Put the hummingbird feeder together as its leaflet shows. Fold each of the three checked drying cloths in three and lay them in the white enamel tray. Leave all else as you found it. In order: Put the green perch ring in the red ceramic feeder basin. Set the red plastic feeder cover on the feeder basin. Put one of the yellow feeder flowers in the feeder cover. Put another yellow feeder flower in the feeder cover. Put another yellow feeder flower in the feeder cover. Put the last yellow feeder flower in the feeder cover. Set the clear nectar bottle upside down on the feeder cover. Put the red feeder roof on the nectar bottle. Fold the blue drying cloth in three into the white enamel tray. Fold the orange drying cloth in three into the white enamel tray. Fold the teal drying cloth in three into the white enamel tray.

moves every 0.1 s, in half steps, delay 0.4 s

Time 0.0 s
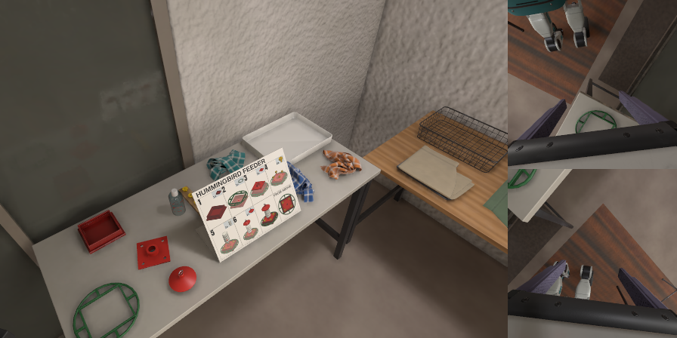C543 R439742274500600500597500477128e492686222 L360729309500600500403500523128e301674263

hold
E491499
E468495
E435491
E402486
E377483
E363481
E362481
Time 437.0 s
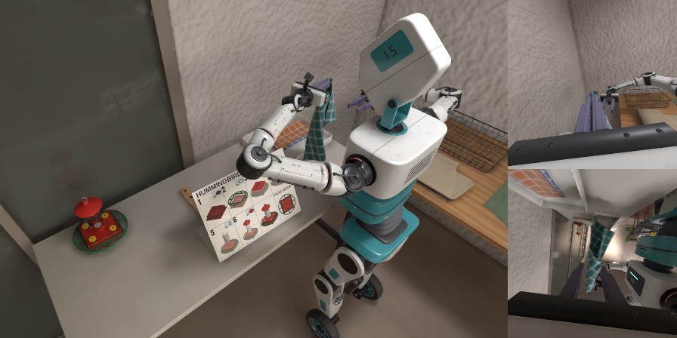C543 R620712580420501440560500420040e719690564 L575658544559514580581500441003e502654423

hold
hold
hold
hold
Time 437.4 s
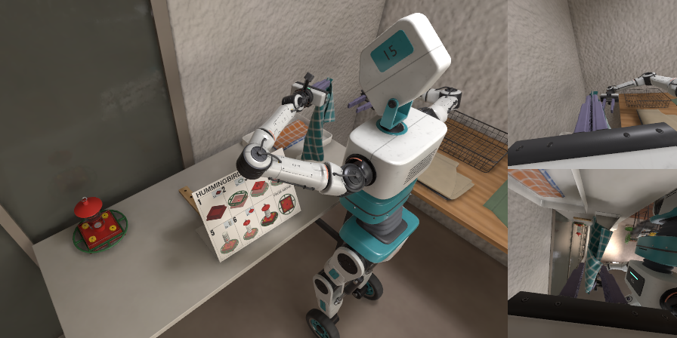C543 R620712580420501440560500420040e719690564 L575658544559514580581500441003e502654423

hold
hold
hold
hold
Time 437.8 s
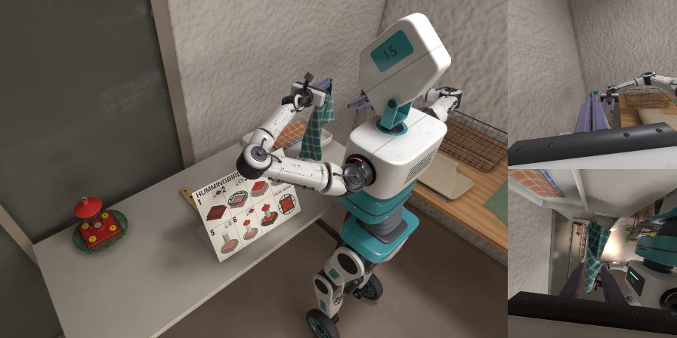C543 R620712580420501440560500420040e719690564 L575658544559514580581500441003e502654423

hold
hold
hold
hold
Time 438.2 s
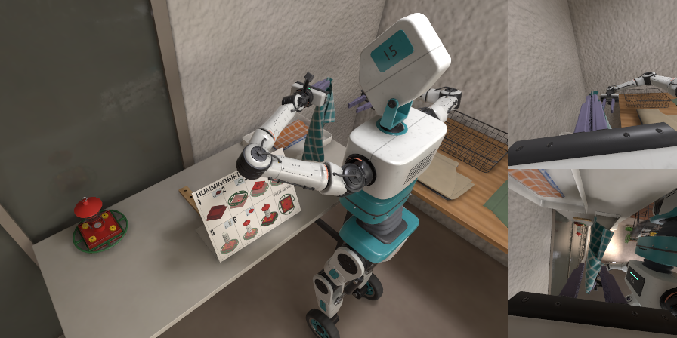C543 R620712580420501440560500420040e719690564 L575658544559514580581500441003e502654423

hold
hold
hold
hold
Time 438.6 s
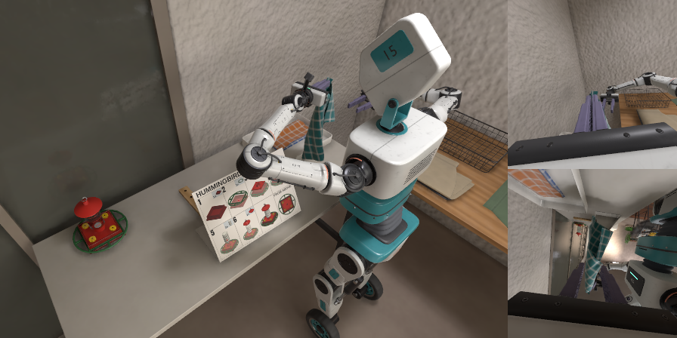C543 R620712580420501440560500420040e719690564 L575658544559514580581500441003e502654423

hold
hold
hold
hold
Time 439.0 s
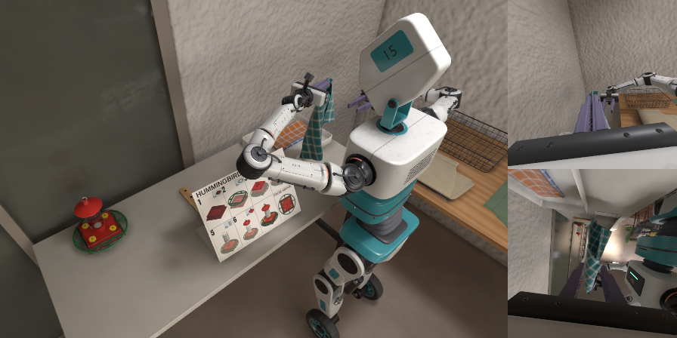C543 R620712580420501440560500420040e719690564 L575658544559514580581500441003e502654423

hold
hold
hold
hold
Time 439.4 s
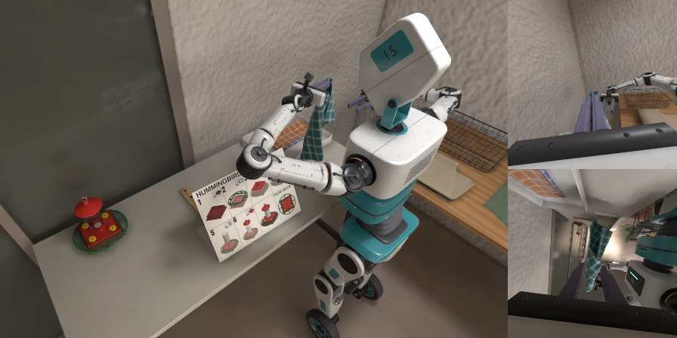C543 R620712580420501440560500420040e719690564 L575658544559514580581500441003e502654423

hold
hold
hold
hold
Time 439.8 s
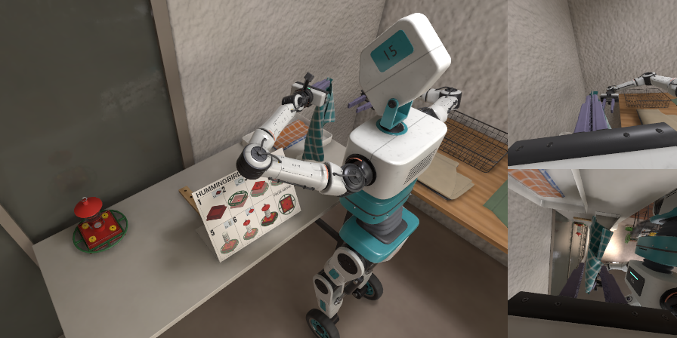C543 R620712580420501440560500420040e719690564 L575658544559514580581500441003e502654423

hold
hold
hold
hold
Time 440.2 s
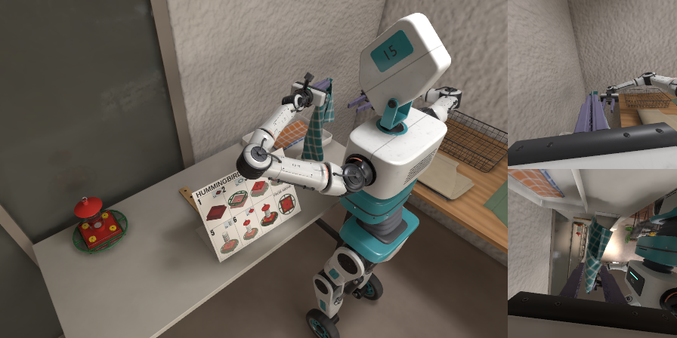C543 R620712580420501440560500420040e719690564 L575658544559514580581500441003e502654423

hold
hold
hold
hold
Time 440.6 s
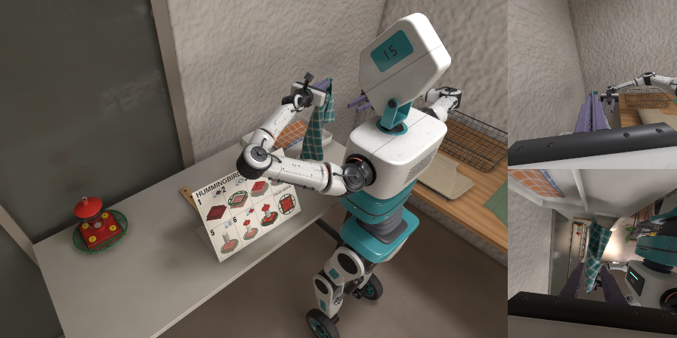C543 R620712580420501440560500420040e719690564 L575658544559514580581500441003e502654423

hold
hold
hold
hold
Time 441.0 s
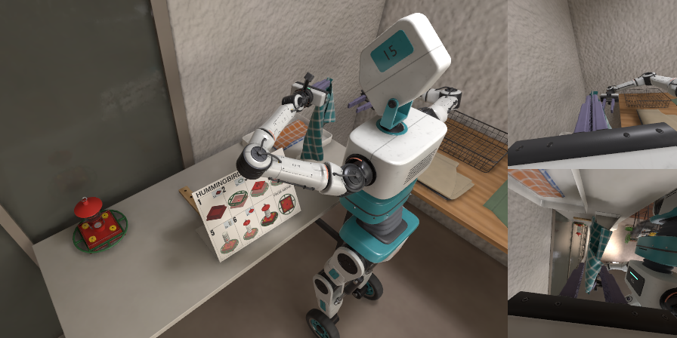C543 R620712580420501440560500420040e719690564 L575658544559514580581500441003e502654423

hold
hold
hold
R493500502500502500505 L496498505500496500500
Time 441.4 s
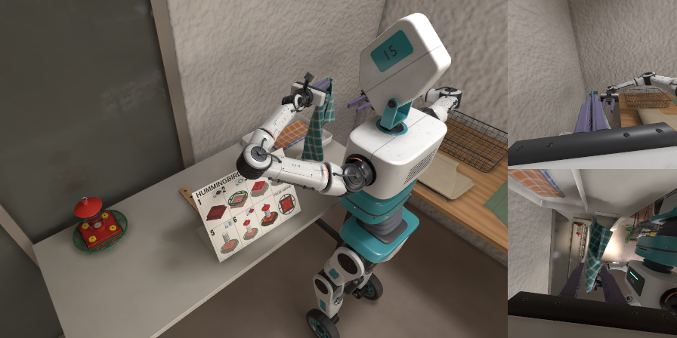C543 R620712580420501440560500420040e719690564 L575658544559514580581500441003e502654423

R485502506503506500500 L491496511500494500500
R477504509505512497500 L486492517498492499500
R473504511508516494500 L480492520498488499500
R470504511510518495500 L479490522500486500500
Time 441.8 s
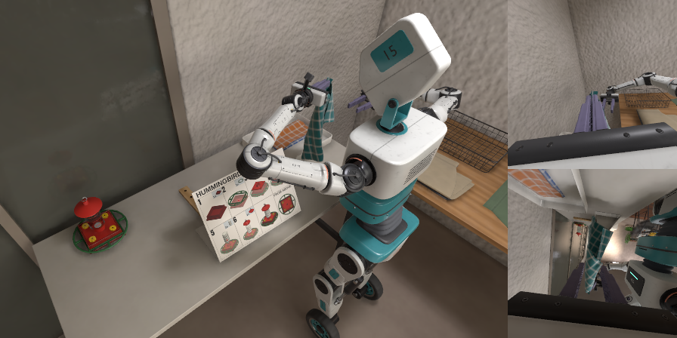C543 R620712580420501440560500420040e719690564 L575658544558514580581500441003e502654423

R470504511508518496500 L479488522500486500500
R470506514508518496500 L478488523500486500500
R470506514510518495500 L476490525500484500500
R468504513510518495500 L476490525500484500500
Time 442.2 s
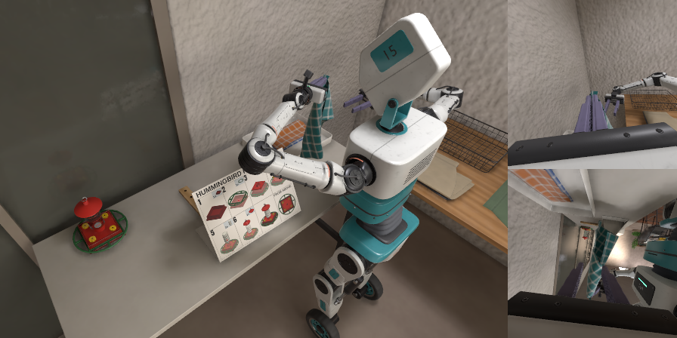C543 R614712582415506448552503415045e720689563 L572656547553514584585500447003e504649423

R468504513510518495500 L478488523500486500500
R470504514508518496500 L478490523500486500500
R470504514508518496500 L476490525500484500500
R471504512510518495500 L476488525500484500500
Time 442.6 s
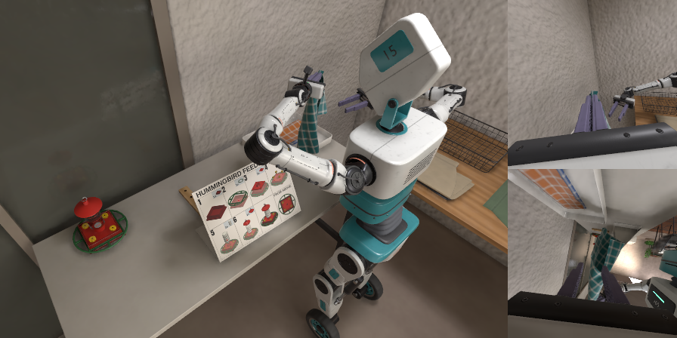C543 R607714584409511460541507409045e722686562 L567654553543514589590500456003e509640423

R471504512510518495500 L478488523500486500500
R471504512507516495500 L478490523500486500500
R470504514507516495500 L478490523500486500500
R470504514510518495500 L478490523500484500500
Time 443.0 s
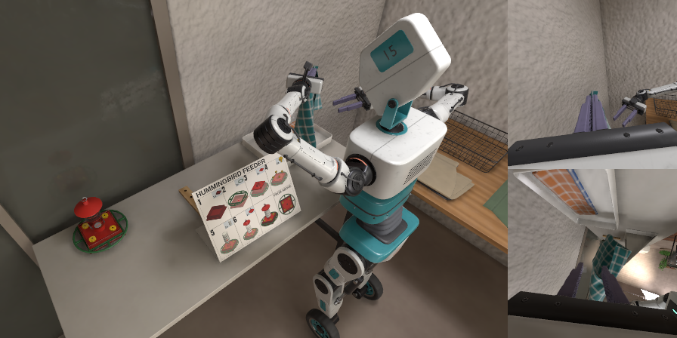C543 R601715587405517474528512405045e723684561 L562652558534514593594500466003e515631424

R471506512510518495500 L478490523500484500500
R473504514508518496500 L478488523500486500500
R473504514508518496500 L476490522500486500500
R473504511508516496500 L478492520500484500500e535476517
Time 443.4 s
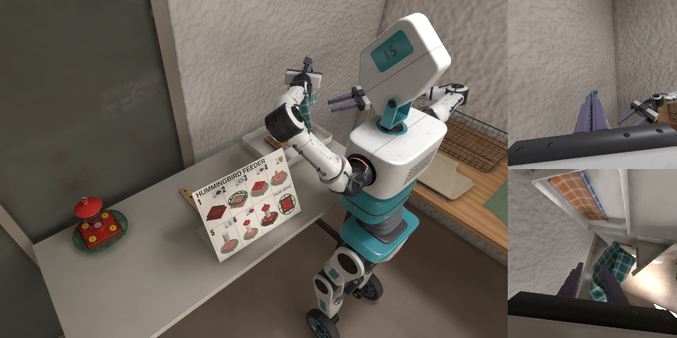C543 R594716590403521487517517403045e723684561 L557650563524515596597500476003e523623427

R472500505508516499500 L480494517500484500500e534478516
R473494498509514505500 L480496514500486500500e537478515
R472490492511512509500 L480498512500486500500e538480514
R473490488511512512500 L480500512500486500500
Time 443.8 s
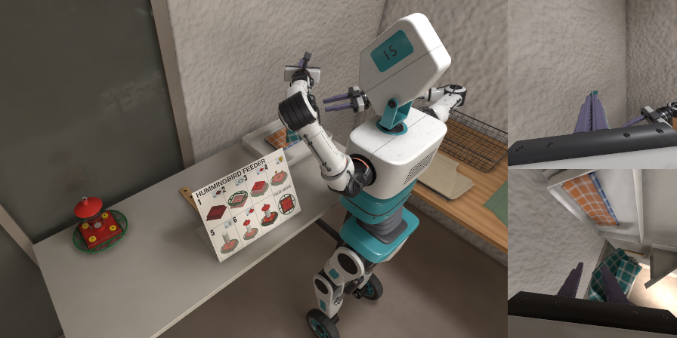C543 R588717593403525502504524403045e721686562 L552647568514515598599500486003e531617430

R473488488511510515500 L480500512502484501500
R473490488510510513500 L481500510502484501500
R475490486511510512500 L481500510500486500500e530488515
R473488488511512512500 L478500510500486500500e524492515
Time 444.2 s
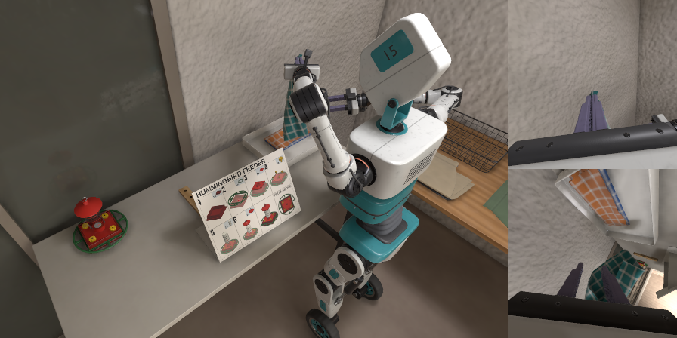C543 R582715592403520513493531405045e719688564 L548647571503515599600500497003e538612433

R473490488510512513500e477540509 L478502510500486500500
R475490486510510513500e475544508 L480500512500486500500
R475490486511510512500 L481498510500486500500
R475488486511510512500 L479498509500484500500e529494519
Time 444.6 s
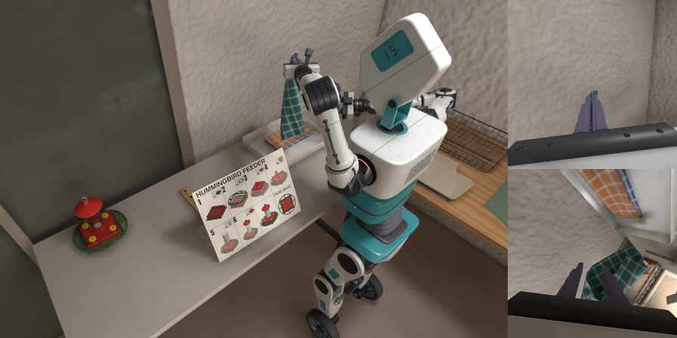C543 R576713590403509522483537409045e716692566 L544647573492514599600500508003e546609437

R475490486510510513500 L479500509500484500500e519498518
R475490486510512513500 L481502510500486500500e517498520
R475490486510512513500 L481502510500486500500e520498520
R475488486511510512500 L479500509500486500500e517500520
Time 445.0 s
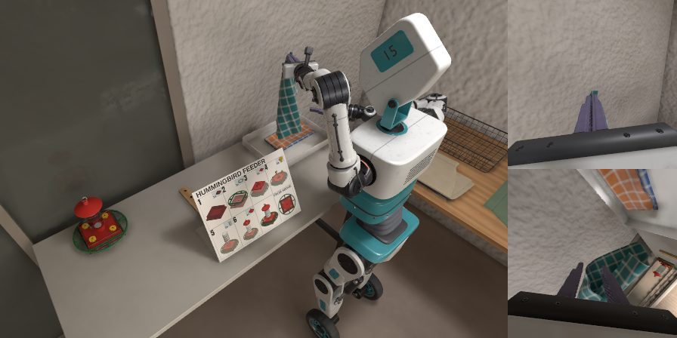C543 R570710587405497530471542414045e710700569 L539647576482514597598500518003e553607441

R476490488511510512500 L479500509500486500500e517500520
R475490486510510513500 L479500509500486500500e517502520
R476490485510510513500 L481500510500486500500e517502520
R476488485512512513500 L481500510500484500500e516502521
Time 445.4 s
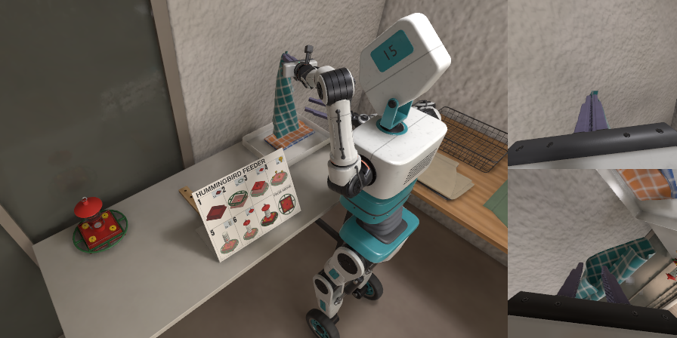C543 R565708584408485537460545420045e702710570 L535647578472514595596500529003e557607445

R476488485512512513500 L479498509502484501500e516502521
R476490485510510513500 L482500509500486500500e516504521
R478490486510510513500 L479500509500486500500e512504520
R476488485511510512500 L482500509500486500500e510506522
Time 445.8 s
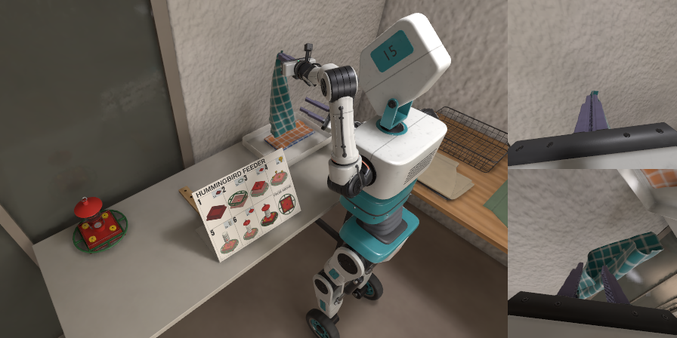C543 R560705581414473543450547427045e692720569 L530647580462514591592500539003e560607449

R475488486511510512500 L479498509502486501500e510506522
R476490488510510513500 L479500509500486500500e512508523
R478490486510510513500 L481500507500486500500e507508522
R477490483510510513500 L484500507500486500500e505508522
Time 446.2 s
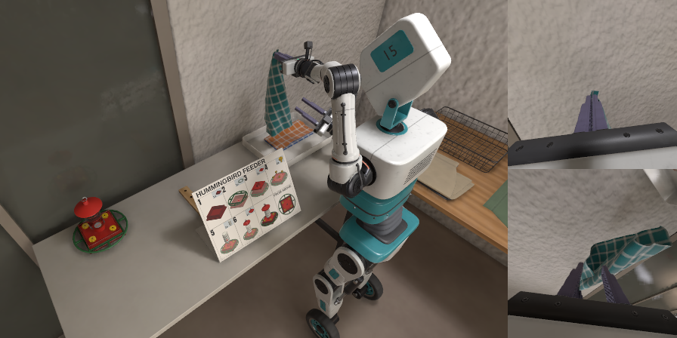C543 R554703578421461547439547436045e682729566 L526647582452514587588500548003e563608454

R477488483511510512500 L484498507500488500500e500508521
R482492487508508509500 L486502507500490500500e494508516
R488494492505506507500 L490500505500492500500e492506512
L494500500
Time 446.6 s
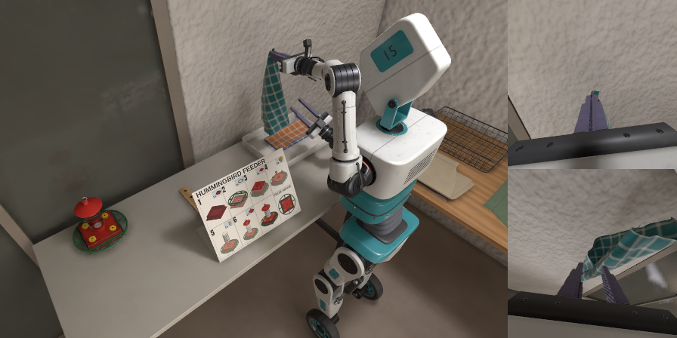C543 R549701575429450550430545445045e671735562 L522647584443514581582500557003e565609459

hold
R500500500500500500500
hold
hold
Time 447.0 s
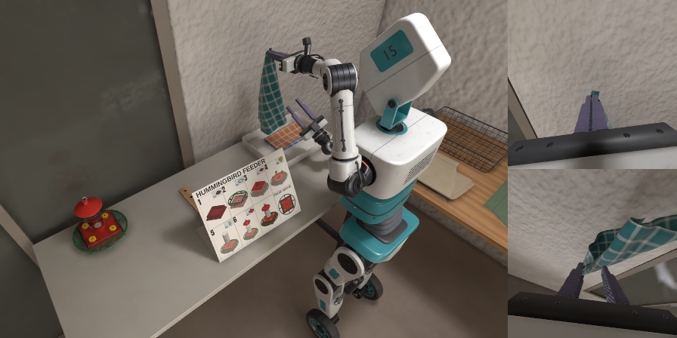C543 R546699572435443550424543451045e662738559 L519647585438514577578500563003e564611462

hold
hold
hold
hold
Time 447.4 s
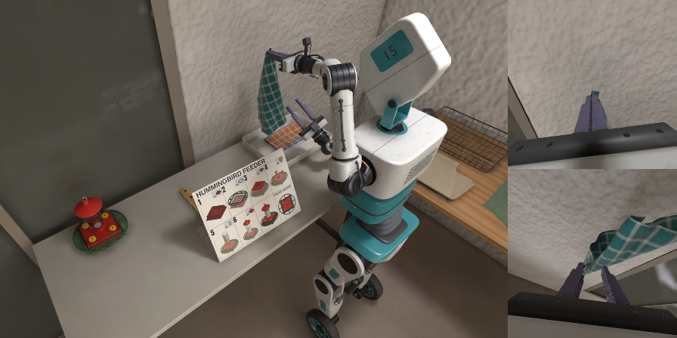C543 R546699572435443551424543451045e662738559 L519647585438514577578500563003e564611462

hold
hold
hold
hold
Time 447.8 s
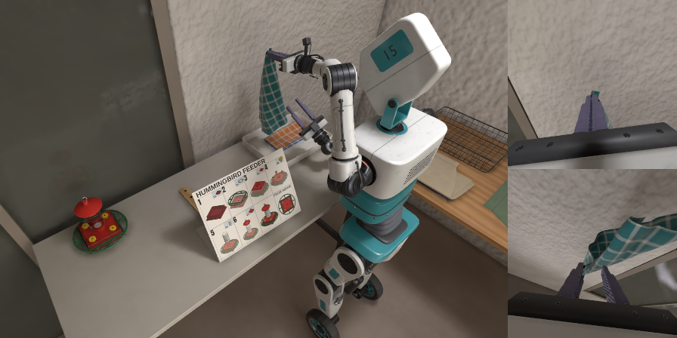C543 R546699572435443551424543451045e662738559 L519647585438514577578500563003e564611462

hold
hold
hold
hold
